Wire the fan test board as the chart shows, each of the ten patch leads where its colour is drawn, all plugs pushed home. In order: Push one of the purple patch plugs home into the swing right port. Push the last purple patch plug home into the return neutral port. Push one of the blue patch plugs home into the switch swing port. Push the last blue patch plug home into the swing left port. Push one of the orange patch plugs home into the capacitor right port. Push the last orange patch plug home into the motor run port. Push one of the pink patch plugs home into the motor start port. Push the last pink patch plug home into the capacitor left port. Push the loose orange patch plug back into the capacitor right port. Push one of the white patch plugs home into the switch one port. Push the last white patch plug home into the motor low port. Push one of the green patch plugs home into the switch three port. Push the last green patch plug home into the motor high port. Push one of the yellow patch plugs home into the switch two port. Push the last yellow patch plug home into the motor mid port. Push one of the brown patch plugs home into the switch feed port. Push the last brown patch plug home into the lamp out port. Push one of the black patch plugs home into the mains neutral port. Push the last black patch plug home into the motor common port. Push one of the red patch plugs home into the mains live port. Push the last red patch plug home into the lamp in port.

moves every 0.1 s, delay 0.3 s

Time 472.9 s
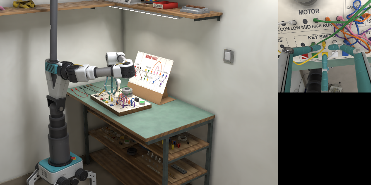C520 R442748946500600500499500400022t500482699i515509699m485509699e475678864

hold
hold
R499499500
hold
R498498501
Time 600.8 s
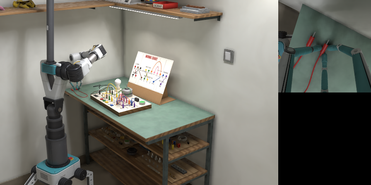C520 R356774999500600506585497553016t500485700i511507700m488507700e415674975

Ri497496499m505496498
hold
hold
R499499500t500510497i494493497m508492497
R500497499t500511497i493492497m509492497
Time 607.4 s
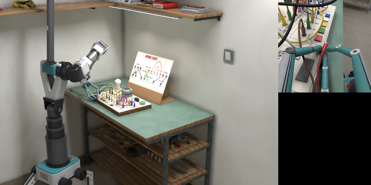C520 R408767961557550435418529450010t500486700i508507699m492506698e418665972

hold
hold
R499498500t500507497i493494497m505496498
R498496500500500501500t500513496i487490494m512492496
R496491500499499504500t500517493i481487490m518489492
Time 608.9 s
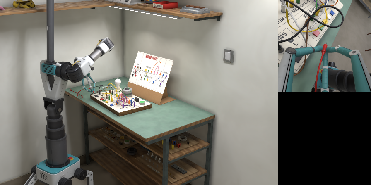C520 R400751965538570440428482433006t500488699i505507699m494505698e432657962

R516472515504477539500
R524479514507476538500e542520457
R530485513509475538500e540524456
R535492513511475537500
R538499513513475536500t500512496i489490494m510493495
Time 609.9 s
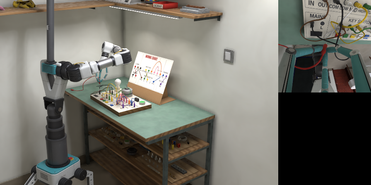C520 R415737979476589462530469410006t500488699i505507699m494505698e467672926

R503540501507492510500
R499533500e503518496
R498525499
R498514500
hold
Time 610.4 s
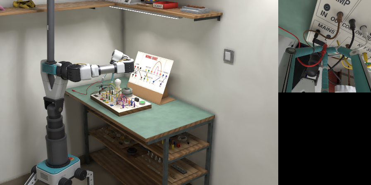C520 R420752981458585468554495416006t500488699i505507699m494505698e473687918

hold
hold
R498499498503500498500
R497500497505500497500
R497500494507500496500
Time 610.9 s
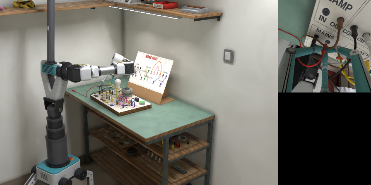C520 R420757981458585469554496416006t500488699i505507699m494505698e473690918

R496501493507500495500
R497502493
R497503495
R498504497
R499505499
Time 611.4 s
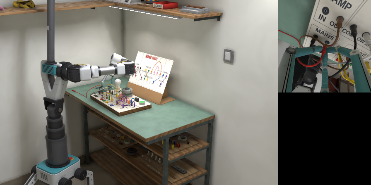C520 R419758980462589475554500416006t500488699i505507699m494505698e474689913

R499504499
R499503499
Rt500513495i487488493m512492494
Rt500515495i485487493m514491494
Rt500517494i483486492m516490493
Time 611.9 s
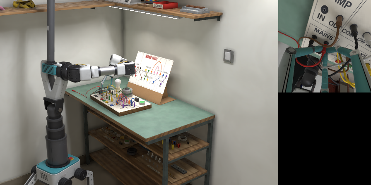C520 R419760979463590476554500416006t500488699i505507698m493505698e475690912

Ri483486491
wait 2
R498502500500500499500
R498503499501500498500
R497504499504500493500
R496505498507500489500
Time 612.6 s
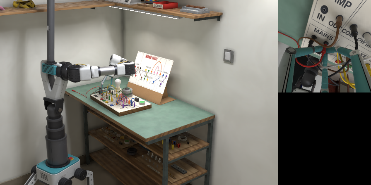C520 R419760979463590476554500416006t500488699i505507698m493505698e475690912

R495504497509500487500
R495502497508500488500
R497502498505500492500
R499502499
hold
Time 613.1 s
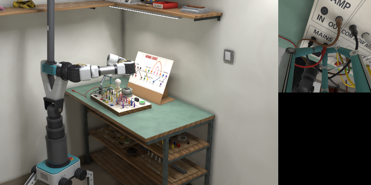C520 R419762979472594482554500416006t500488699i504507698m493505698e475688911

hold
R499501499m516490493
R499499499500500498500t500513495i489488494m512492495
R498495498504500493500t500505498i499494498m503497499
R496490498508500487500t500499500i507499501m496502501
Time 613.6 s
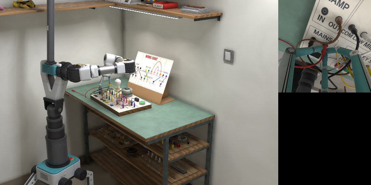C520 R419762979478597487554501416005t500488699i503507698m494504697e475686910

R494485497511500483500t500498501i509500502m494503502e498475497
R493483498511500483500i508501501m493503502e497475500
R495487499507500488500m494503502
Ri501501500
Ri499500500
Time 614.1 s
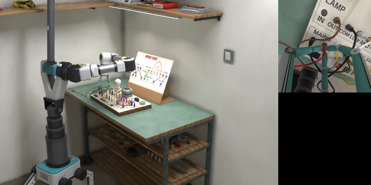C520 R419759979492600496554500416013t500486699i511506699m490506699e475682909

Rt500503500i498499500m502499500
Rt500506500i496498500m505497500
Ri496498500m505497500
Rt500506500i496498500m505497500
Rt500506500i496498500m506497500
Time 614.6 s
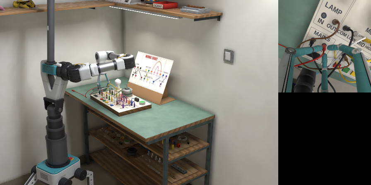C520 R419757979500600500554500416015t500487700i512507699m488507700e474677910

Rt500501499i496498500m506497499
Ri496497500m501499499
Rt500506498i496498498m506496497
Rt500511497i491495496m511493495
Rt500509498i493496497m510494496
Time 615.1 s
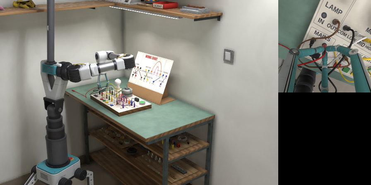C520 R419756979500600500554500416004t500492700i508504700m493504701e474677910

Ri493496497m510494496
R499501499
R499504499
R499507499
R499511499t500508497i492495497m511493496
R500514500t500509497i491495496m512492495
R500517500t500510497i490494496m513492495
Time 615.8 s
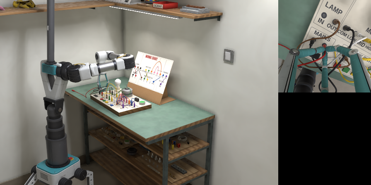C520 R419757979500600500554500416002t500494700i507504699m493505700e474677910

R501517499
R501516499
R501513498
hold
hold
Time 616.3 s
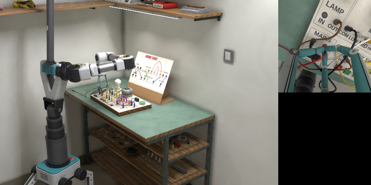C520 R419759979500600500554500416002t500494699i507504698m494504699e474679911

R501511498t500509497i490495497m511493496
R501509498i491496497
R501505498t500508498i491496498m510494497
R501501498i492496498
R501497498t500504498i496498499m506497498
R501492498t500496499i502502500m498501499
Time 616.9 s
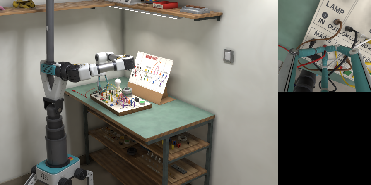C520 R419759979500600501554501416002t500494699i507503698m494504699e474679910

R500485498t500491500i507505501m492505500
R499477499t500491500i508506501m492506500
R497469500m492505501
R496463501i502501500m495503501e497483499
R491456505e495479504
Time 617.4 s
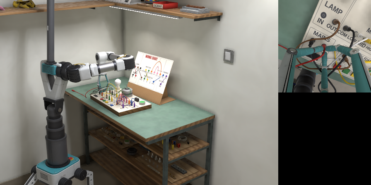C520 R419757979500600500554500416009t500488699i510505699m491505699e474678910

R485452509500498500500e493476510
R474454518500493500500m501500500
R465460526500486500500m502499500
R453471535500477500500
R445480541500469500500
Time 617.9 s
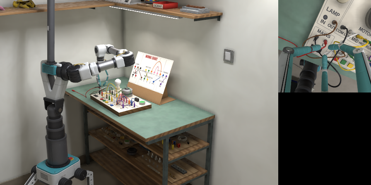C520 R417742980500600500554500416024t500482700i515509699m483510700e473670911

R438489545500461500500e464493564
R435494547500455500500e458497565
R434498548501452500500e455500562
R434500549501451500500
R435501548501451500500
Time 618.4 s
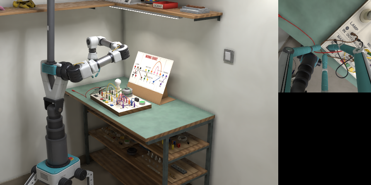C520 R398729995500600500580500440023t500482700i515509699m485509700e461663933

R436504546501451500500
R441512542501451500500
R448523538501452500500
R458538531501455500500
R466548525501461501500
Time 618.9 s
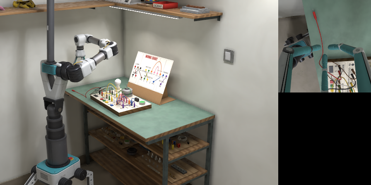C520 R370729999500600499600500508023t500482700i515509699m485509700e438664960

R475553517501469501500
R482550512501477500500
R488541508501486500500
R491529505
R495516503
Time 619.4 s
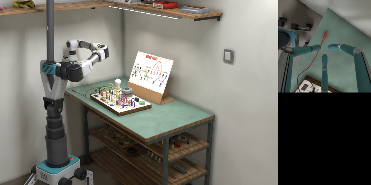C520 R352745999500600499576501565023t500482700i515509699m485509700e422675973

hold
hold
hold
hold
hold
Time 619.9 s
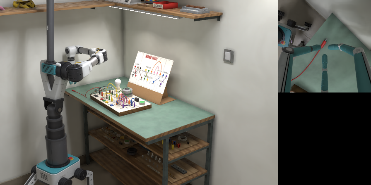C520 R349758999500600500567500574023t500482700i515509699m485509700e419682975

R500506499
R501515498
R502528498500501499500
R502535498
R502535498
R501529498500501500500
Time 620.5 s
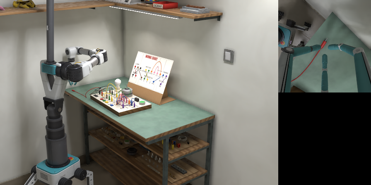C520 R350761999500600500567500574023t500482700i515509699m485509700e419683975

R500520499
R499512499
hold
hold
hold
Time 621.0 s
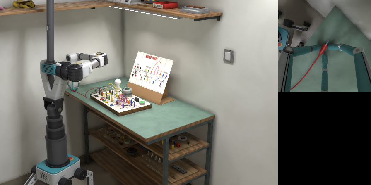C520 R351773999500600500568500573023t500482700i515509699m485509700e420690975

Rt500505500i496498500m505497500
hold
Rt500505500i496498500m505497500
R498501500t500500499i500499500m501499500
Rt500505498i495496498m506496497
Rt500507498i493495497m508495497
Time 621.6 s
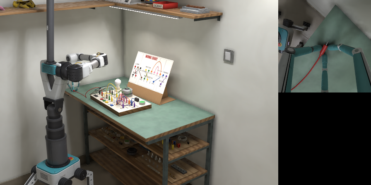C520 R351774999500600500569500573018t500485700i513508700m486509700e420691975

hold
Rm504495499
Ri496495498m502495499
hold
hold
